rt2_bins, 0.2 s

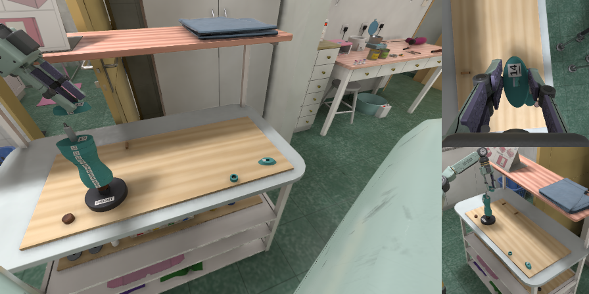R 765 -86 333, -22 -42 -88, -89 47 0, 36. Base. Head -43 40. Camera 218 -58 543, 56 -52 -64, -68 -73 0

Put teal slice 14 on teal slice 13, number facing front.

0 127 128 128 128 128 128 189 128 128 128 128 128
